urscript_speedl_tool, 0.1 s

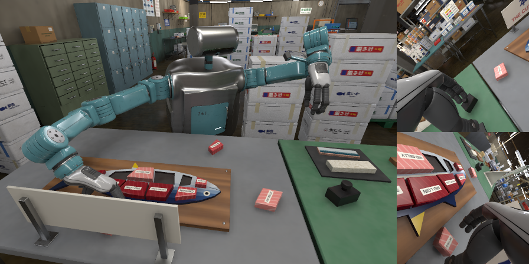R -253 435 365, 0 97 -24, 100 0 0, 61, tips 15 8 124, 21 84 126, 4 85 125. L 367 249 624, 0 100 -1, 5 1 100, 45, tips 15 -16 124, 21 -77 126, 4 -77 126. Base. Camera 492, -1 48 88, 100 2 0

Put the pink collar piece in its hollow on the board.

speedl(in_tool([0.011, -0.005, 0.045, 0.00, 0.00, 0.00]), a=5) # right
rq_move(97) # right
set_thumb([-0.001, 0.033, 0.000]) # right
set_index([0.000, -0.021, 0.000]) # right
set_middle([0.000, -0.026, 0.000]) # right
speedl(in_tool([0.000, 0.000, 0.000, 0.00, 0.00, 0.00]), a=5) # left
rq_move(134) # left
set_thumb([0.000, 0.000, 0.000]) # left
set_index([0.000, 0.000, 0.000]) # left
set_middle([0.000, 0.000, 0.000]) # left
set_base([0.000, 0.000, 0.00])
